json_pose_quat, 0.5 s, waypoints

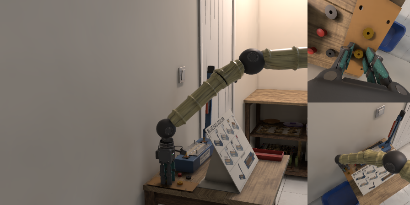R 944 -458 29, -1 0 -100, 58 81 0, 36. Base. Camera 1432 1053 691, -27 -94 -19, -96 28 -3
{"arm": {"position": [0.944, -0.458, 0.029], "rotation": [0.003, -0.306, -0.952, 0.000], "gripper": 0.036}, "base": [0.000, 0.000, 0.000]}

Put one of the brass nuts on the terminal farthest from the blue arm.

{"arm": {"rotation": [0.002, -0.307, -0.952, 0.002], "gripper": 0.016}}
